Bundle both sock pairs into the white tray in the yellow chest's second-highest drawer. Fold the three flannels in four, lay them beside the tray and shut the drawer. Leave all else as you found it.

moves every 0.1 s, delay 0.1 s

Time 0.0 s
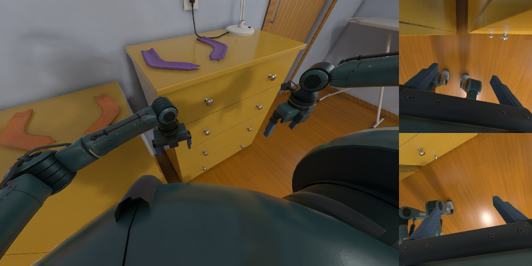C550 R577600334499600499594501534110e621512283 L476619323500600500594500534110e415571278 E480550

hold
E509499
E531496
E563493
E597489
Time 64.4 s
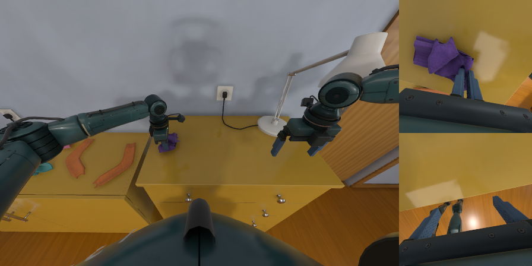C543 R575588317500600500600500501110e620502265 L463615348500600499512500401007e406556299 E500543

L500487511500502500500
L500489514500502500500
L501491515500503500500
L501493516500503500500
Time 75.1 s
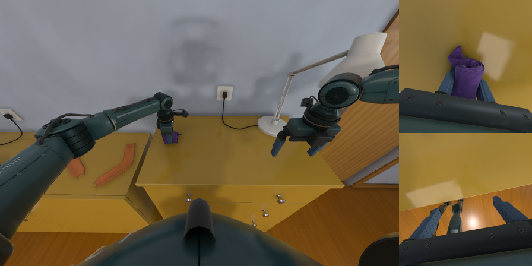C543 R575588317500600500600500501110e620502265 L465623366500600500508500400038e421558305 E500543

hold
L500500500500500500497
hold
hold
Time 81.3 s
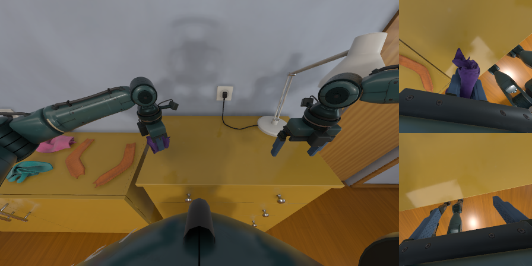C543 R575588317500600500600500501110e620502265 L465595331500600500551500414017e398550295 E500543

B496499500
B495499500
B494498500
B492498500
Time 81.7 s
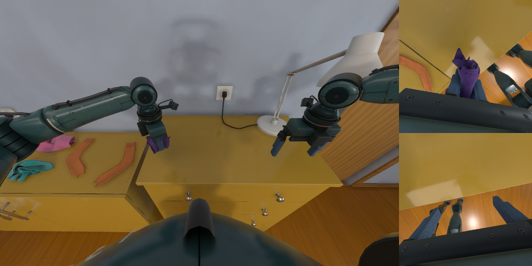C543 R575588317500600500600500501110e619502265 L464595331500600500551500414017e398550296 E500543

B491498500
B491498499
L500500500 B490498499
B490498500
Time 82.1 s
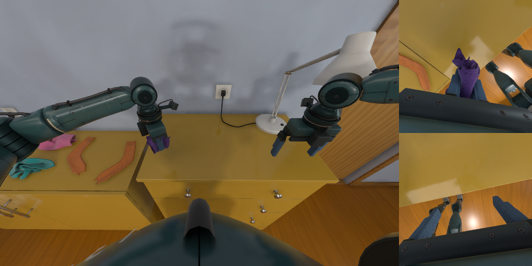C543 R575588317500600500600500501110e619502265 L465595331500600500551500414017e398550296 E500543

B490498500
B490498500
B491498500
B492498500
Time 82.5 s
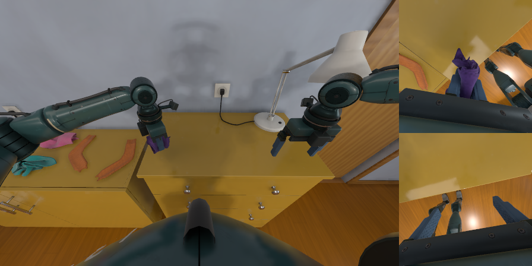C543 R575588317500600500600500501110e619502265 L465596331500600500551500414017e398550296 E500543

B493498500
B494498500
B495499500
hold
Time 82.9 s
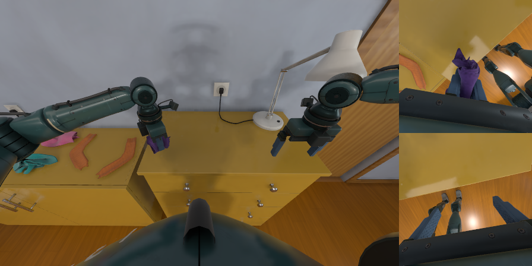C543 R575588317500600500600500501110e619502265 L465595331500600500551500414017e398550296 E500543

hold
B499500499
B498499499
B496499500
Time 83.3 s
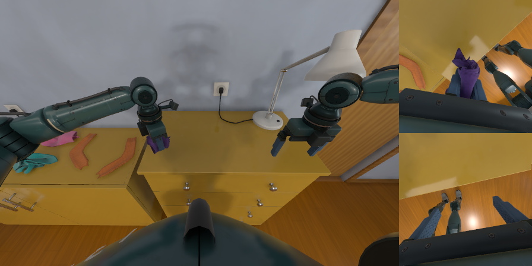C543 R575588317500600500600500501110e620502264 L465596331500600500551500414017e398550295 E500543

B495499500
B494499500
B493498500
B492498500
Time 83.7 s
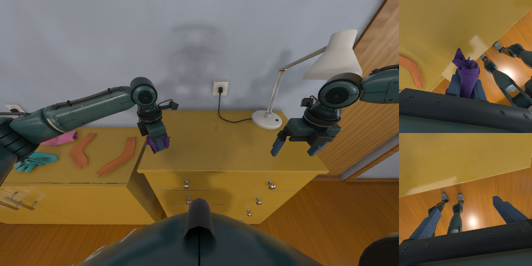C543 R575588317500600500600500501110e620502265 L465596331500600500551500414017e398550296 E500543

B491498500
B490498500
B490497500
B489497499
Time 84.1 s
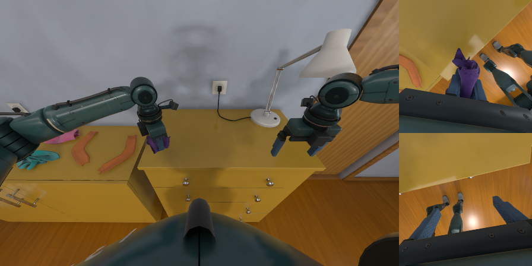C543 R575588317500600500600500501110e619502265 L465596331500600500551500414017e398550296 E500543

B490498499
B490498500
B491498500
B491498500
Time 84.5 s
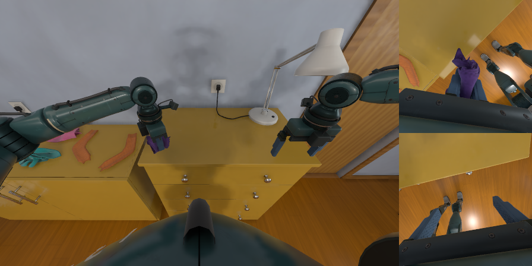C543 R575588317500600500600500501110e619502265 L465596331500600500551500414017e398550296 E500543

B492498500
B494498500
B495499500
B496499500
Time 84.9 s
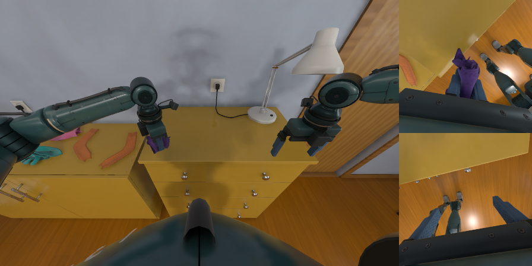C543 R575588317500600500600500501110e619502265 L465595331500600500551500414017e398550295 E500543

hold
B498500500
B490498499
B476494499
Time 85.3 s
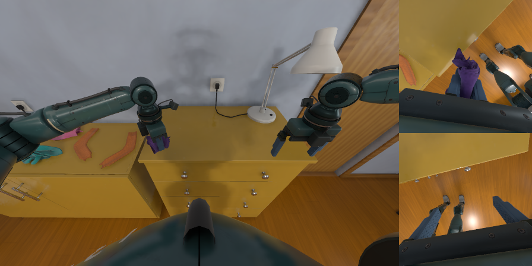C543 R575588317500600500600500501110e619502265 L465596331500600500551500414017e398550295 E500543

B461491499
B454490499
B456490499
B468493499
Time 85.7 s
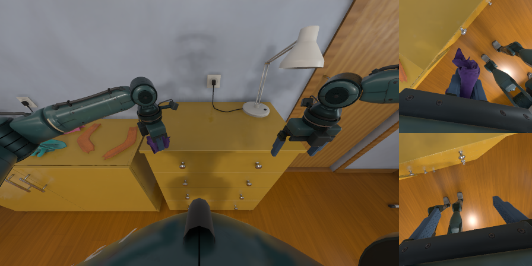C543 R575588317500600500600500501110e619502268 L465595331500600500551500414017e398551298 E500543

B485497499
hold
hold
hold
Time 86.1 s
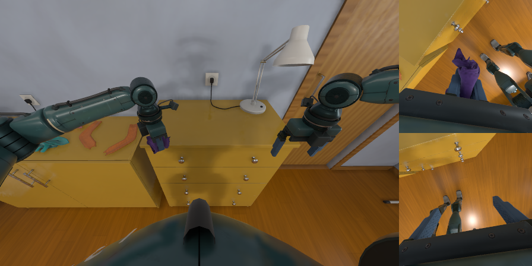C543 R575588317500600500600500501110e620502264 L465596331500600500551500414017e398550295 E500543

hold
hold
hold
hold
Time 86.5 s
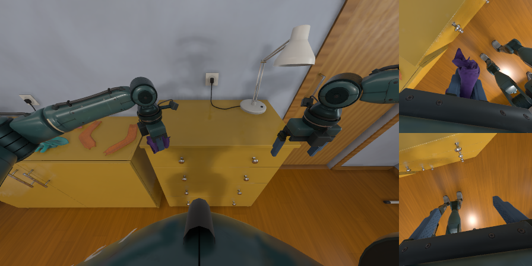C543 R575588317500600500600500501110e619502265 L465595331500600500551500414017e398550295 E500543

R500501500 L500501500
R500504500e500504500 L500504500e500504500
R500509500e500509500 L500509500e500509500
R500513500e500514499 L500513500e500514500
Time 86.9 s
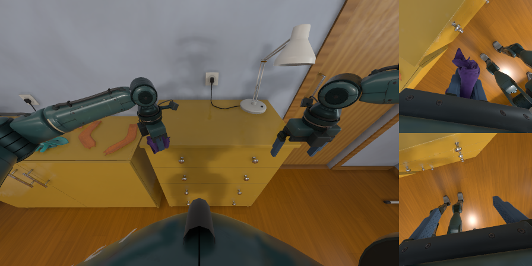C543 R575588317500600500600500501110e619502265 L465596331500600500551500414017e398551295 E500543

R500517500e500518499 L500517500e500518500
R500522500e500522500 L500522500e500522500
R500526500e500523501 L500525500e500524500
R500528500e500524502 L500528500e500525499
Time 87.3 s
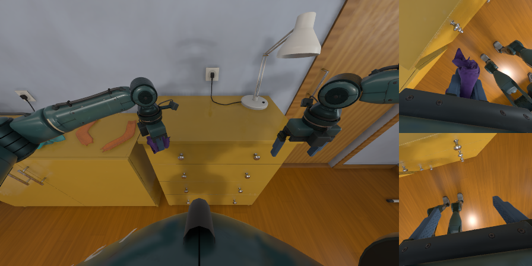C543 R575588317500600500600500501110e619501265 L465596331500600500551500414017e398549295 E500543

R500526500e500523502 L500527500e500524499
R500521500e500521500 L500522500e500521500
R500519500e500520499 L500519500e500520500
R500521500e500521500 L500520500e500521500
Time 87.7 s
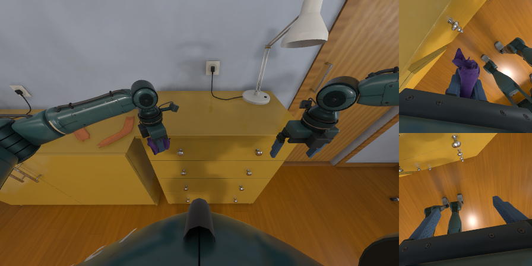C543 R575590317500600500600500501110e619502265 L465597331500600500551500414017e398550295 E500543

R500521500e500521500 L500520500e500521500
R500521500e500521500 L500521500e500521500
R500520500e500521499 L500520500e500520500
R500521500e500522500 L500521500e500521500
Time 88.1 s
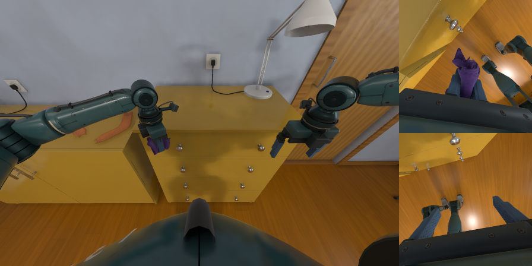C543 R575590317500600500600500501110e619502265 L465597331500600500551500414017e398550295 E500543

R500522500e500522500 L500522500e500522500
R500523500e500522500 L500523500e500523500
R500522500e500522500 L500523500e500522500
R500520500e500521499 L500520500e500521500
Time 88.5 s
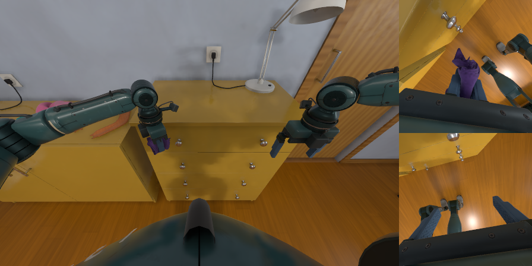C543 R575590317500600500600500501110e619503265 L465597331500600500551500414017e398551295 E500543

R500521500e500522500 L500521500e500522500
R500522500e500522500 L500521500e500522500
R500522500e500522500 L500522500e500522500
R500521500e500522500 L500521500e500521500
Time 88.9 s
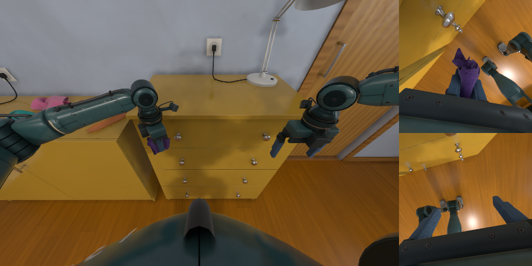C543 R575590317500600500600500501110e619502265 L465597331500600500551500414017e398550295 E500543

R500521500e500522500 L500522500e500521500
R500522500e500522500 L500522500e500522500
R500521500e500522500 L500521500e500522500
R500518500e500521499 L500518500e500520500
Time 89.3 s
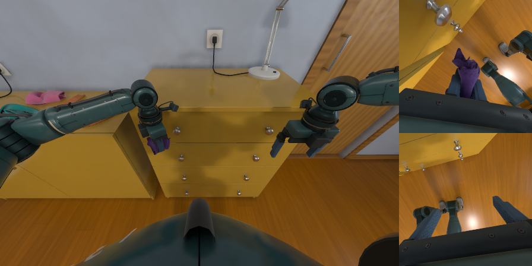C543 R575589317500600500600500501110e619503265 L465597331500600500551500414017e398551295 E500543

R500514500e500519497 L500514500e500517501
R500509500e500513498 L500509500e500511501
R500505500 Le500505500
L500501500
